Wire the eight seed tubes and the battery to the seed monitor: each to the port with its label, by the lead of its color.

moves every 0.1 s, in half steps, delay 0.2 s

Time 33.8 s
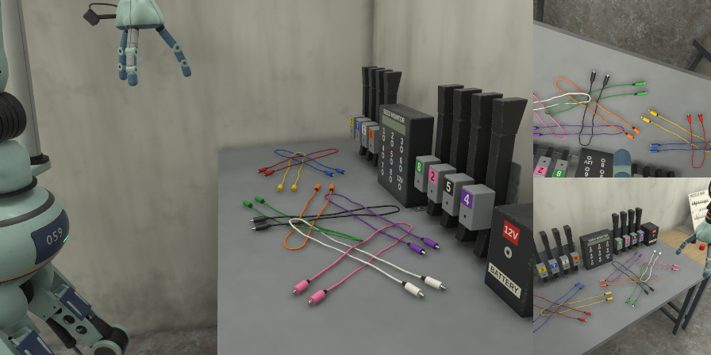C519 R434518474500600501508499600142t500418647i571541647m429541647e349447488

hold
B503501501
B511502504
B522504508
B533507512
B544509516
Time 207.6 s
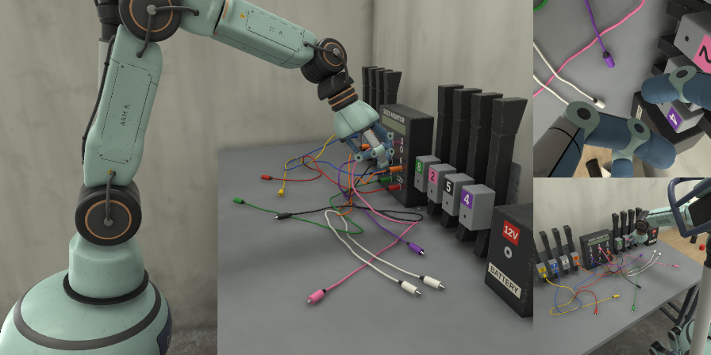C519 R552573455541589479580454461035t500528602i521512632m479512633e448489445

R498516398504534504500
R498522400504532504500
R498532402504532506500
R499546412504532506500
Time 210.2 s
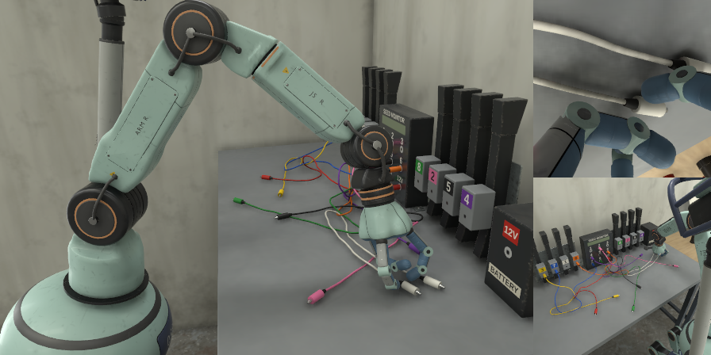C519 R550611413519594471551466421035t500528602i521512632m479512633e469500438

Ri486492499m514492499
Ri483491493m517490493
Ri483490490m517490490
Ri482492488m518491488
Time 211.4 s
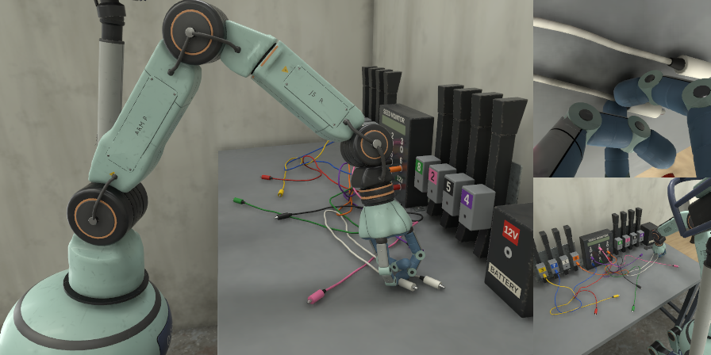C519 R550607413519594472551466421014t500528602i508498634m492498634e466498438

R500430500
R500440500500500502500
R500450500
R500460498
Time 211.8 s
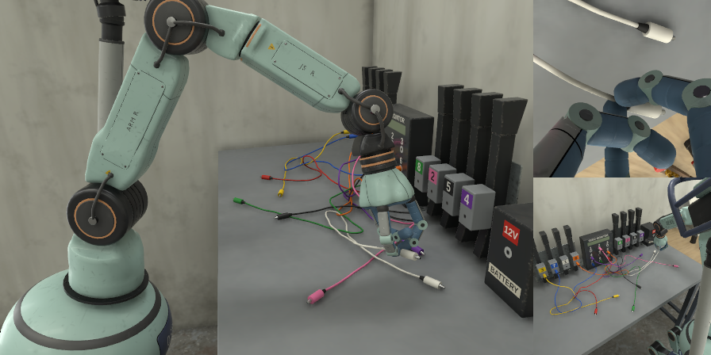C519 R550592413519594472552466421014t500528602i508498634m492498634e460495438

R500476500
hold
hold
hold
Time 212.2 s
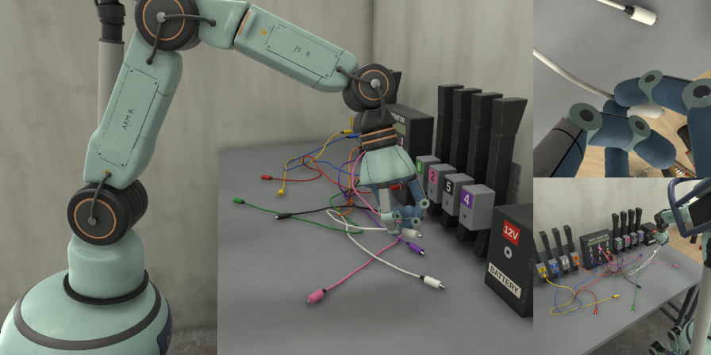C519 R550585413519594472552466422014t500528602i508498634m492498634e458494438

B500501500
B500505500
R500500500 B500510500
B499516500
B499523500
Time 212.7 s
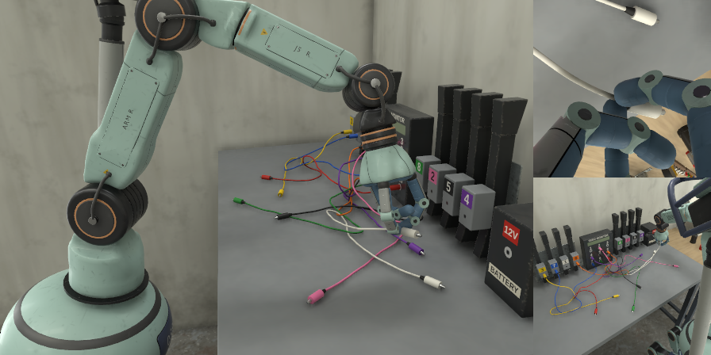C519 R550585414519594472552466422014t500528602i508498634m492498634e458494440

B499528500
B499531500
B499533500
B499534500
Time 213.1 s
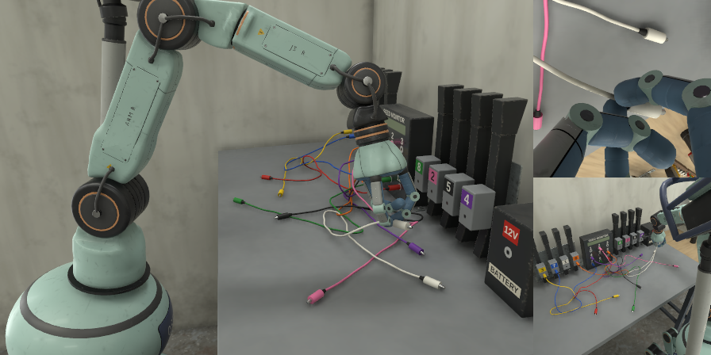C519 R548585425519594472552466422014t500528602i508498634m492498634e456494452

B499534501
B499533501
B500530500
B500527500
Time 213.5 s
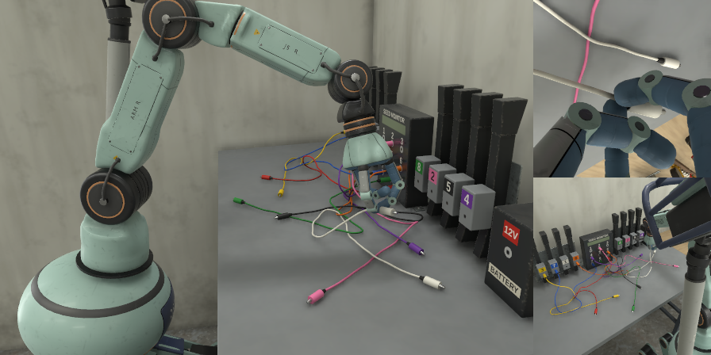C519 R546585440519594472552466422014t500528602i508498634m492498634e454494466

B499523500
B499517500
B500510500
hold
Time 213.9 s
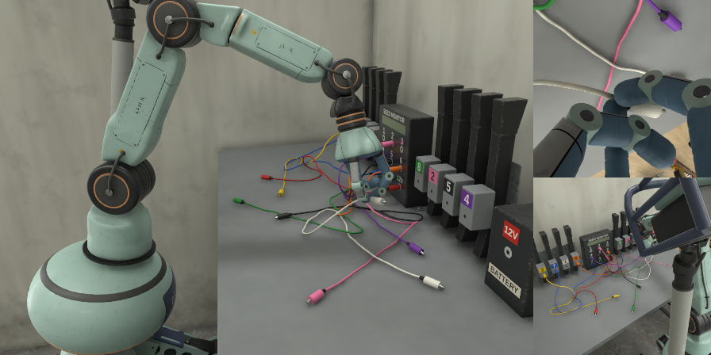C519 R544585451519594472552466422014t500528602i508498634m492498634e452494477

hold
hold
hold
hold
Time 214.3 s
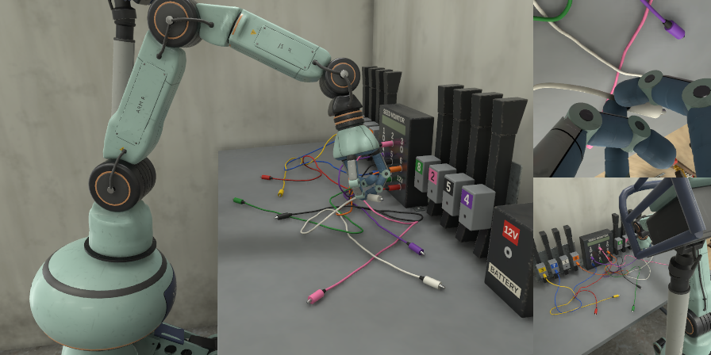C519 R544585452519594472552466422014t500528602i508498634m492498634e452494477

hold
R500484522500496500500
R499468546500490500500
R497460562500474500500
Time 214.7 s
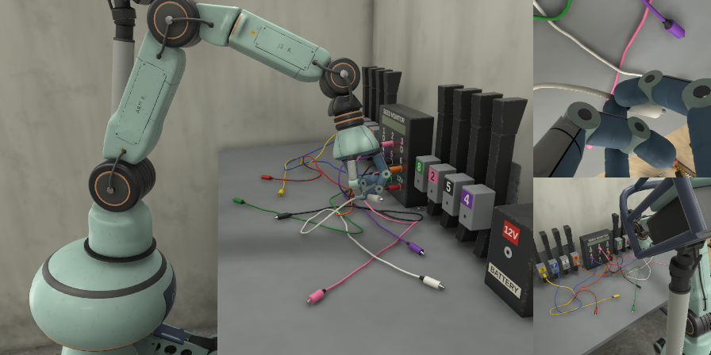C519 R544585452519594472552466422014t500528602i508498634m492498634e452493478

R497458570500460500500
R497460582500450500500
R497464592500446500500
R496474598500444502500
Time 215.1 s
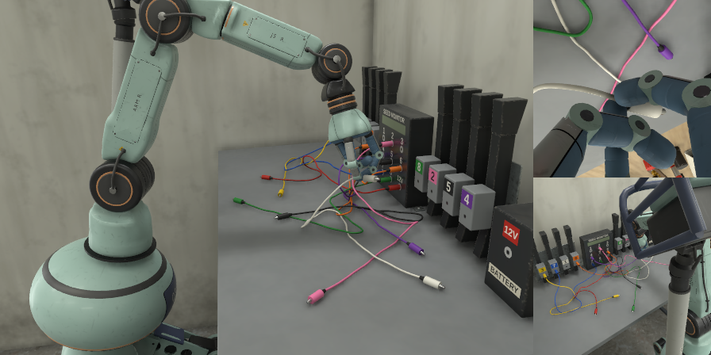C519 R543576467525594476568466436014t500528602i508498634m492498634e444490480

R496482602502442502500
R496492600502444500500
R496498602502444500500
R496500602502444500500
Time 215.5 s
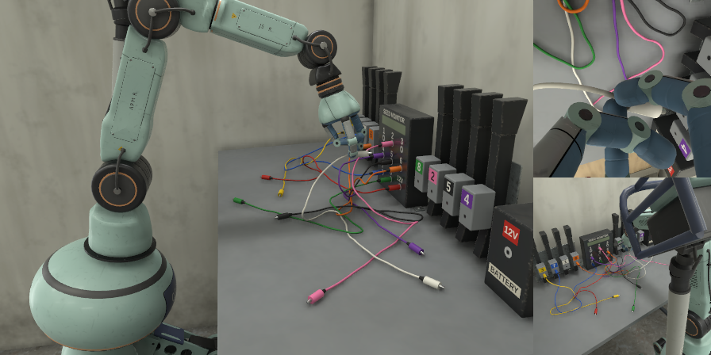C519 R543571489532594489589466470014t500528602i508498634m492498634e440488482

R496502602502442502500
R498502602500442502500
R498500604500444500500
R498500602502444500500
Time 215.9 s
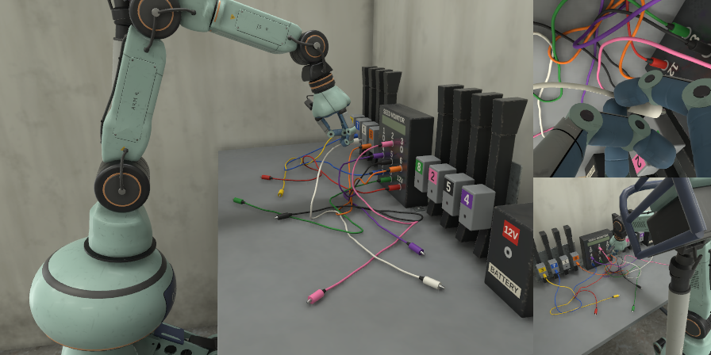C519 R541571511534594503594466511014t500528602i508498634m492498634e441489484

R498500602502442500500
R498502604502442500500
R498502604502444502500
R498502600502446502500
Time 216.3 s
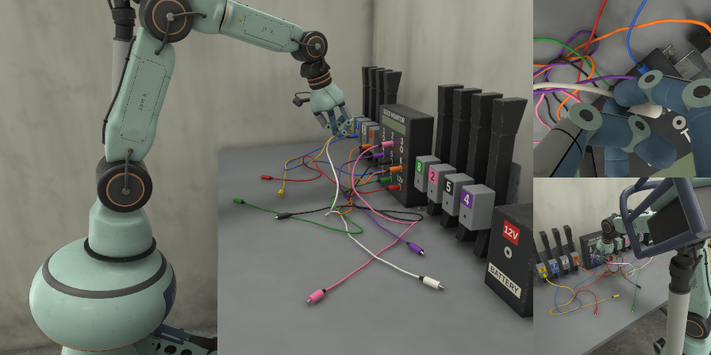C519 R540571534530594517580466549014t500528602i508498634m492498634e447492489

R498502594502448500500
R499504586502454500500
R499508582502462500500
R499518586500478500500
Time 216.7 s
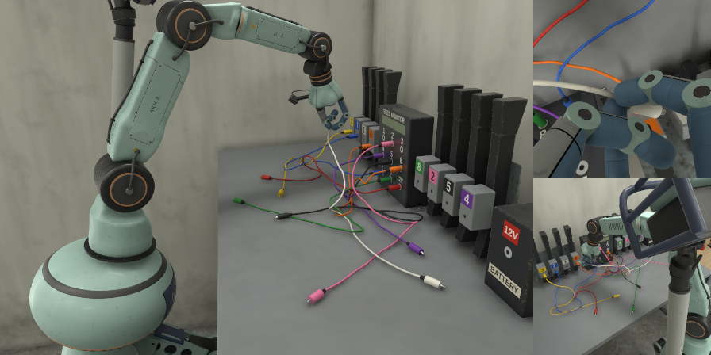C519 R539571556520594527555466576014t500528602i508498634m492498634e455497496

R499526588
R499534580
R499536564
R499534550
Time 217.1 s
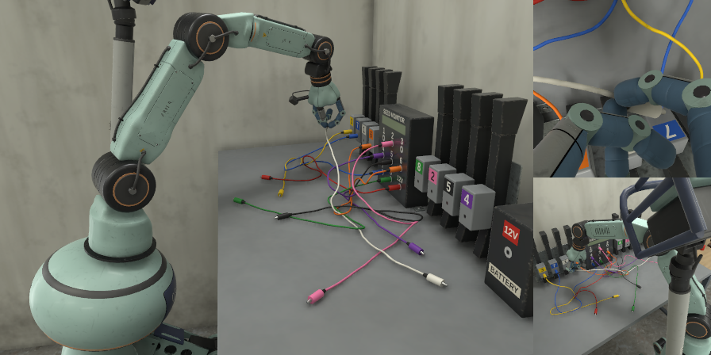C519 R539576575516594529544467583014t500528602i508498634m492498634e461504506

R499528536502502500500
R504520512500514500500
R508512492498526500500
R512508484498532502500
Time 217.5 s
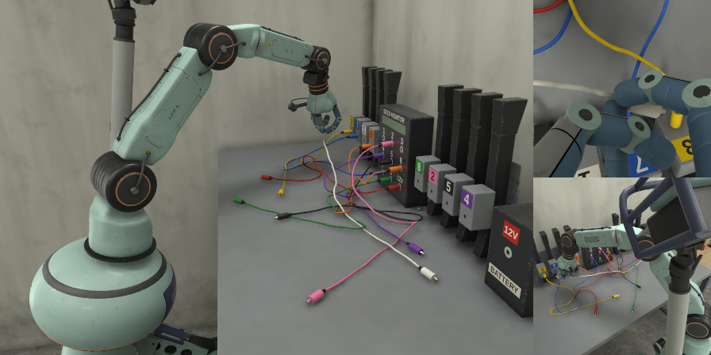C519 R539582585516594529546467582014t500528602i508498634m492498634e464508511

R512506484498534502500
R512508484496536502500
R512508484496534504500
R514508484496534504500
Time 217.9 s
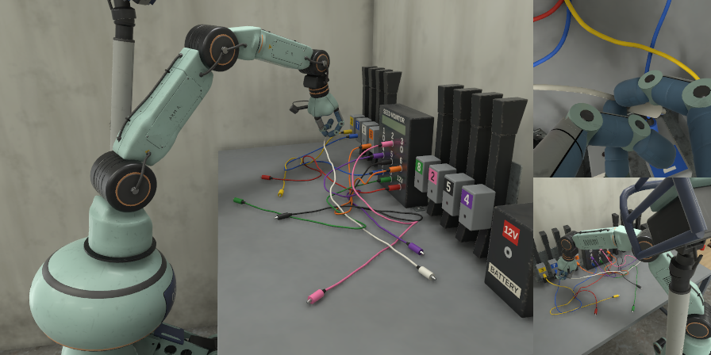C519 R541584581521595523565469569014t500528602i508498634m492498634e464509512

R514508484498534504500
R512508484498534504500
R514508484498534504500
R516508486498534504500
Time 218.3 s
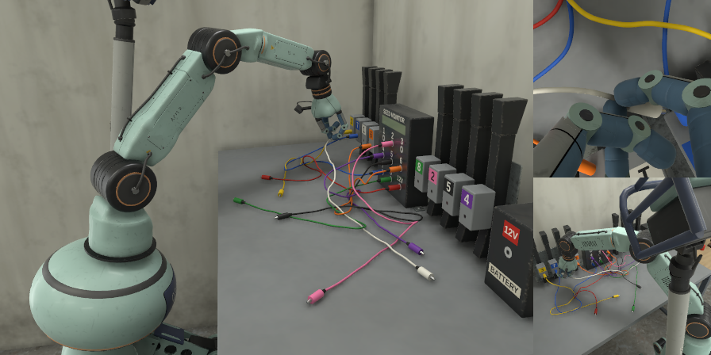C519 R544586578523596515582473551014t500528602i508498634m492498634e466511513

R516508488498534504500
R516508488498534504500
R518508488498532504500
R522508492498526504500
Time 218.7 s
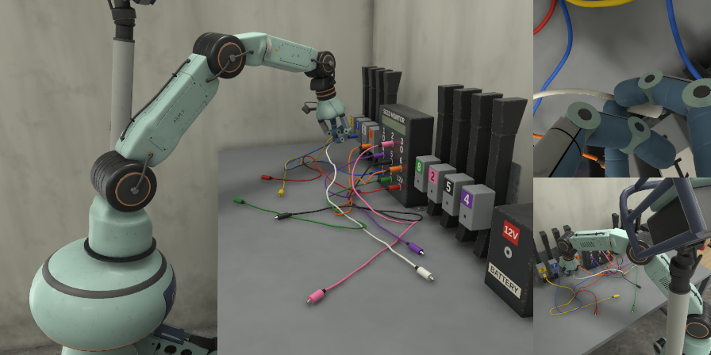C519 R548588575522597507593476529014t500528602i508498634m492498634e468515515

R524506494500518502500
R516504498500508500500
hold
hold
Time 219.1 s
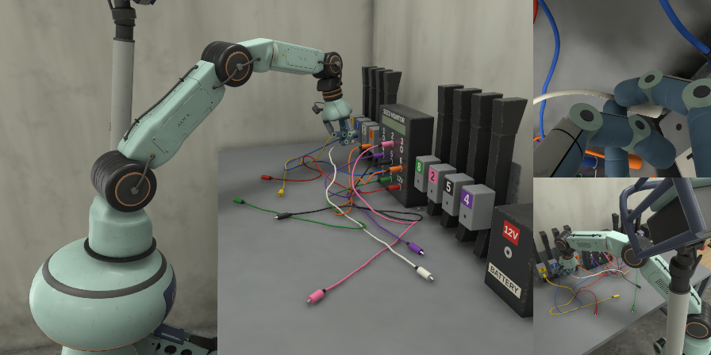C519 R552590573521598503597479513014t500528602i508498634m492498634e472520518

R500498500500500500500
hold
hold
R504496498500500496500
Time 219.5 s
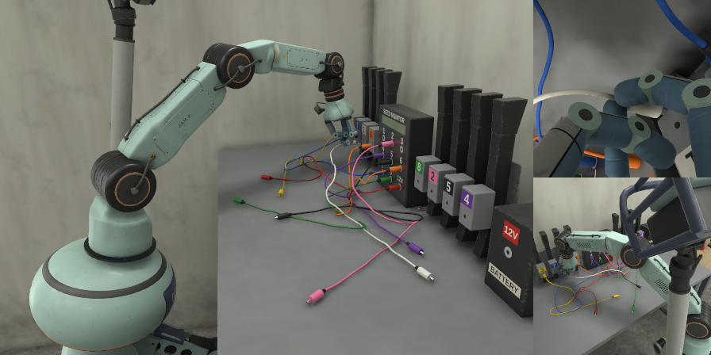C519 R553589573521598502597479512014t500528602i508498634m492498634e472520518

R510490496500502494500
R514492496
R514498498
R514500502
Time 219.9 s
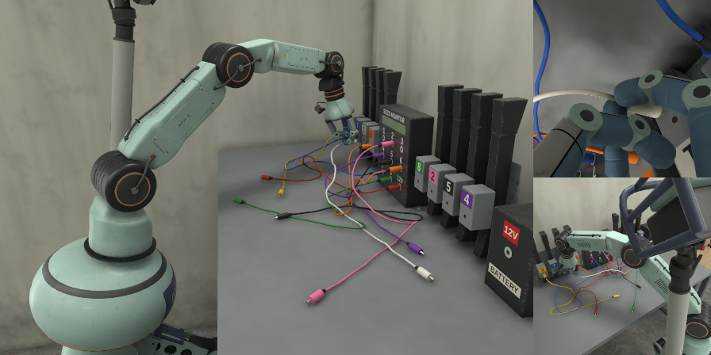C519 R554588573523597502597477511014t500528602i508498634m492498634e472520517

R512500502
R510502502
R510500500
hold
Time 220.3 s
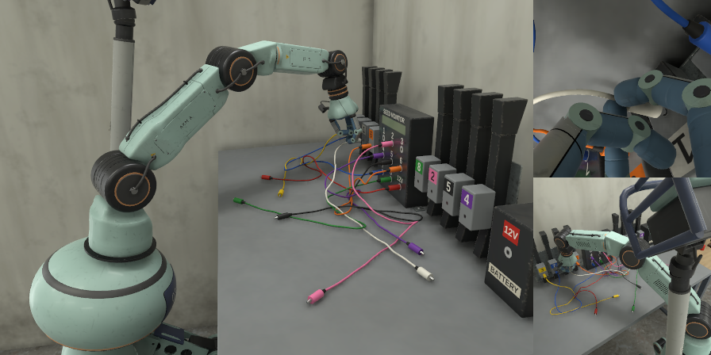C519 R557588573523597502597477511014t500528602i508498634m492498634e474523518

R504500500
hold
hold
R506500500502500482500
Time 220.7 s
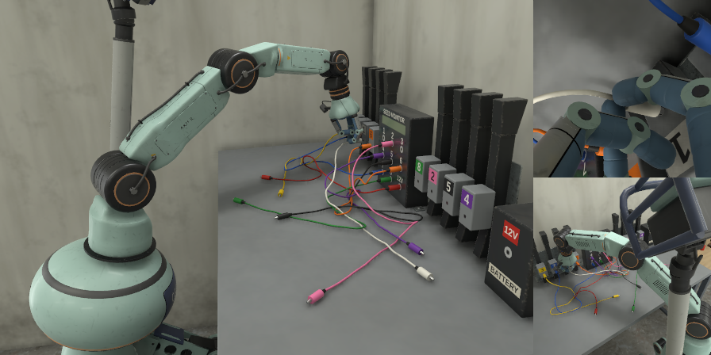C519 R558588573523597502597477511014t500528602i508497634m492497634e474523519

R512500500505500466500
R512496500505500460500
R516496502505500462500
R520496504505498466500
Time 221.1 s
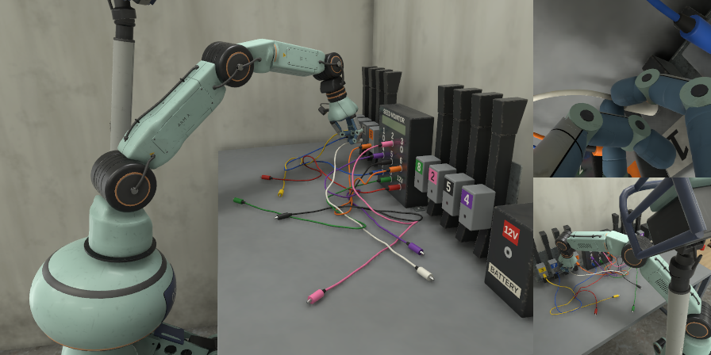C519 R559588573538592504592462510016t500528602i508495633m492495633e469515515

R522496504504498472500i483504491m517504491
R524498502502500484500
R526496502i484506493m517507493
R526496502i483507492m518507492
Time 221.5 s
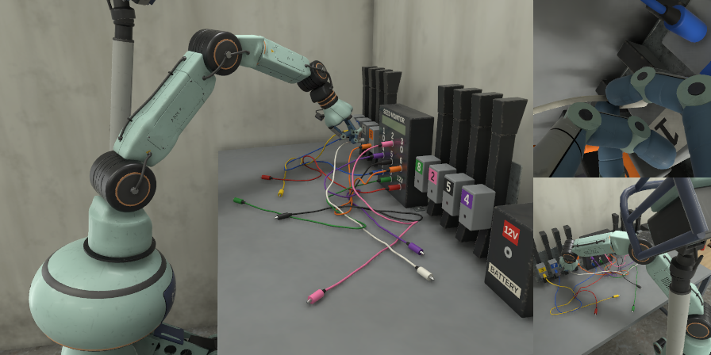C519 R562588573557582507582443509019t500528602i508491631m491491631e465511514

hold
hold
R516498502
R506498500
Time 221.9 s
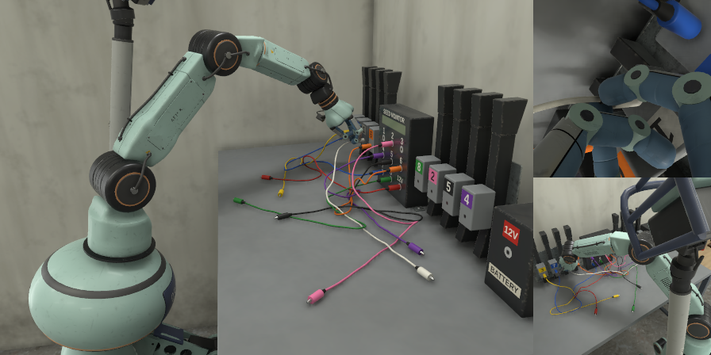C519 R563587573557582506581442509023t500528602i508487629m491487629e466511514

R496500500
R484500498
R478500498
R484498498
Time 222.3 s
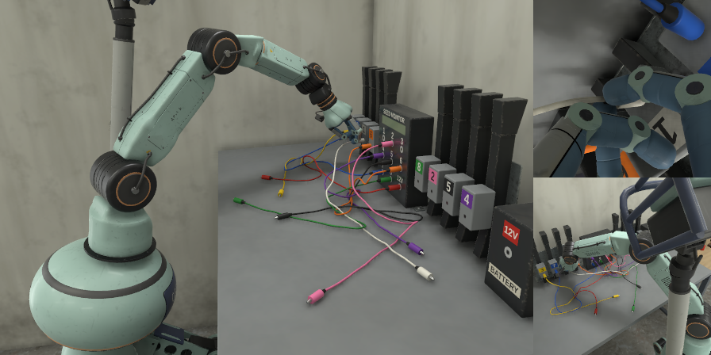C519 R560588573558581507581442509016t500528602i508495633m492495633e464509513

R492498500
hold
hold
Rt500490514i499503498m501503498
Rt500463528i511511497m489511497
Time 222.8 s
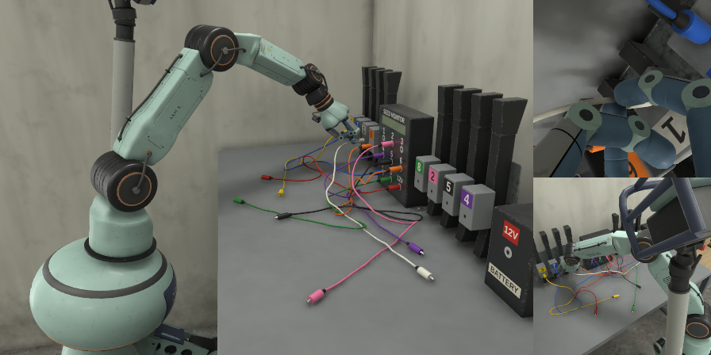C519 R559588573558581507581442509014t500528602i508498635m492498634e463509513

Rt500453527i517515496m484515496
R498496500i515516497m484515496
R498486500t500474506i506507500m493507500
R498474500t500482503i500501502m500501502
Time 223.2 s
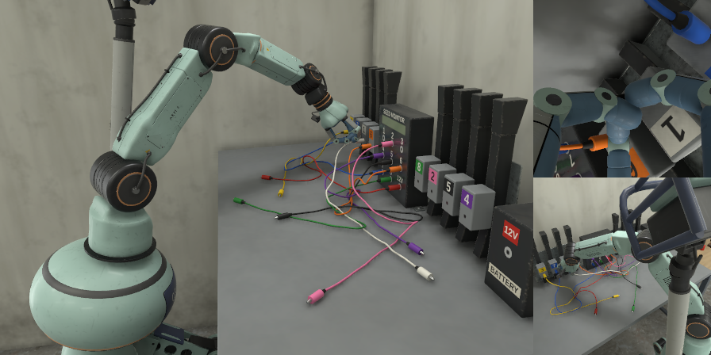C519 R559587573558581507581442509019t500490630i519509631m481509631e463508512

R496464500t500487502
R494462498t500499500i498498501
R494470498t500506499
R496480500m501499500
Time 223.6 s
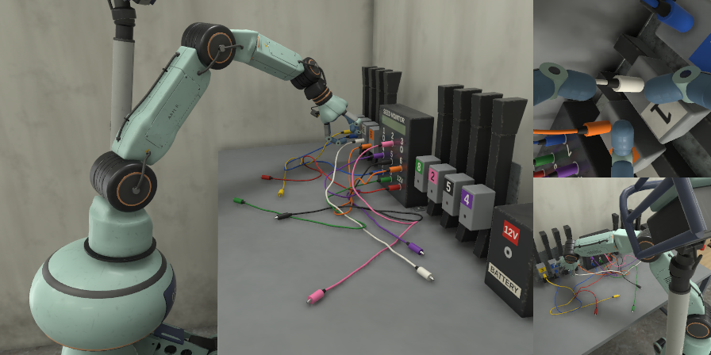C519 R558581573558581507581442509039t500469633i521513633m478513632e461506511

R498490500t500504500
hold
hold
hold
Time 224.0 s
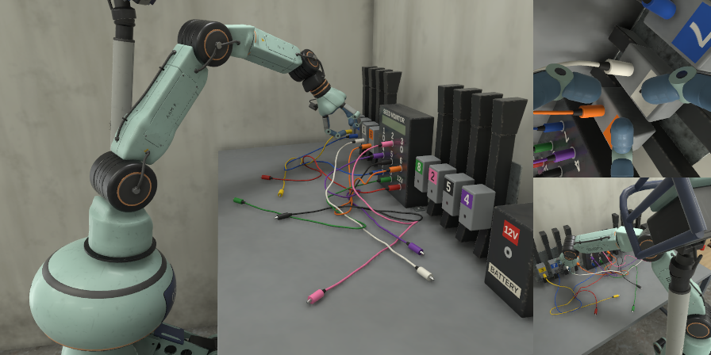C519 R557578573558581507581442509033t500475633i520512633m479512632e460505510

Rt500517503
Rt500523501
Rt500528491
Rt500531476
Rt500528473
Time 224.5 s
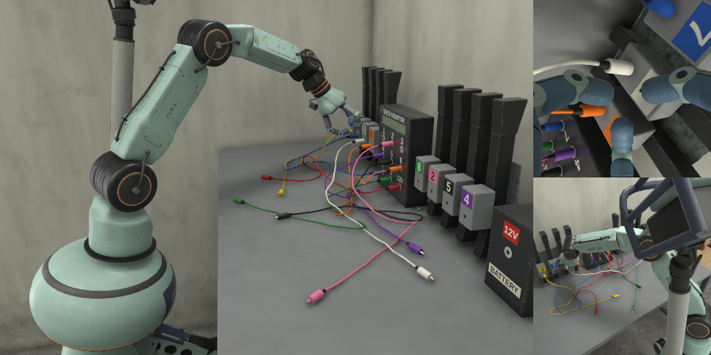C519 R557578573558581507581442509020t500494635i520512633m479512632e460505510

Rt500521477
Rt500510488
hold
hold
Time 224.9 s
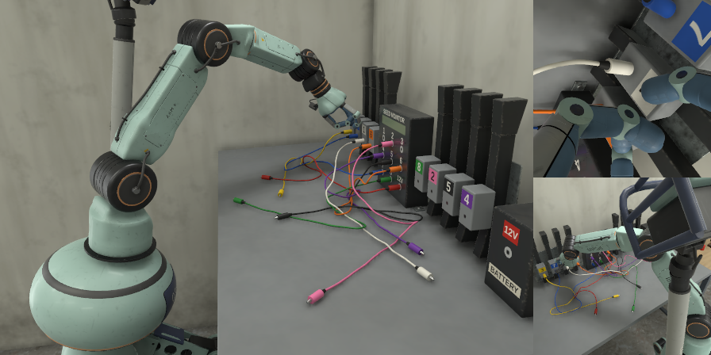C519 R557578573558581507581442509034t500526605i520512633m479512632e460505510

R470494490
R442484475500504500500
R447470445500514502500
R471462418500522504500
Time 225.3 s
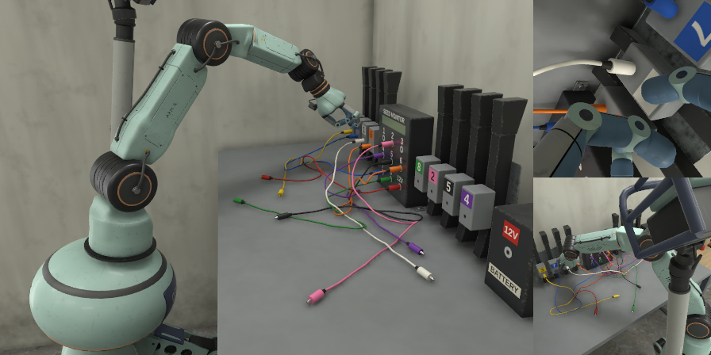C519 R553577571558581507581441509035t500528603i520512633m479512632e456501507

R494466402500526506500
R506472394500528508500
R510484392500528508500
R512496392500528506500
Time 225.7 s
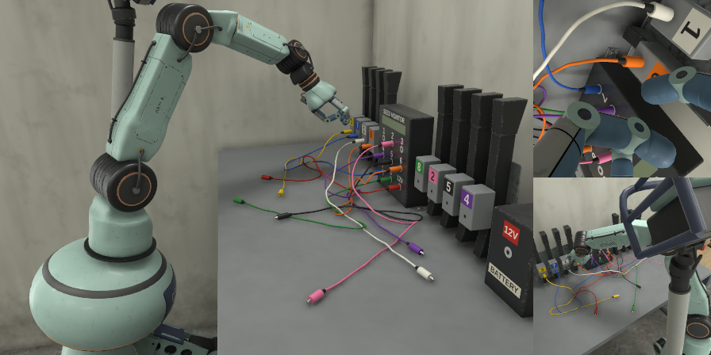C519 R548570553556583498583444495035t500528603i520512633m479512632e450495498

R512504390500530506500
R512508390500528506500
R510510392500528506500
R510510392500528504500
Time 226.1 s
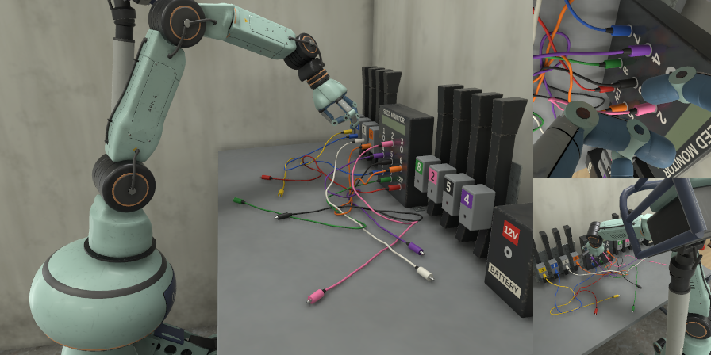C519 R551569528550585487582448477035t500528603i520512633m479512632e448493491

R512512390502528504500
R512512390502528506500
R512512390502528506500
R512510392502528504500
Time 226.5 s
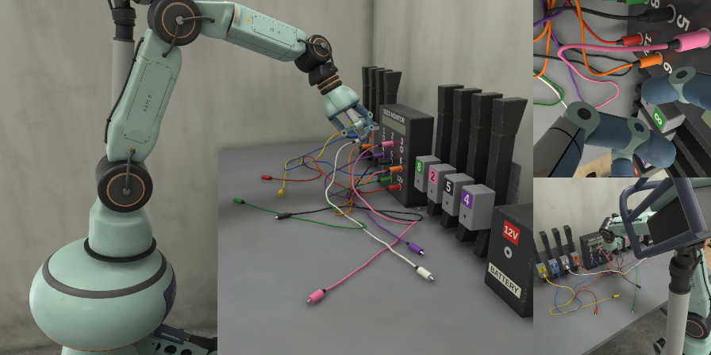C519 R553572504543587479578452460035t500528603i520512633m479512632e449492487

R512510390502528504500
R510512390502528504500
R510512390502528504500
R512512392504528504500
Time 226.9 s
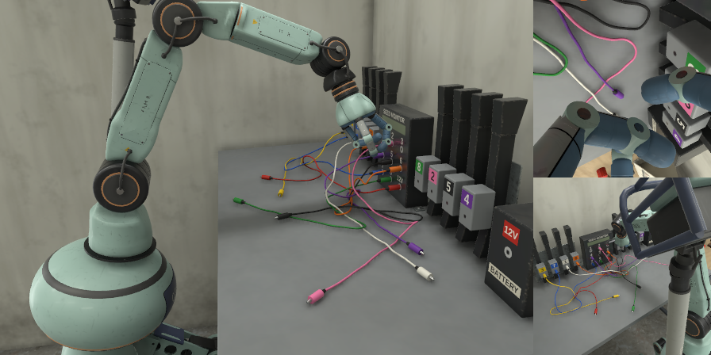C519 R556574480535590472569456443035t500528603i520512633m479512632e453494483

R512510392504526504500
R510512392502526504500
R510518392502528502500
R512528396504528502500
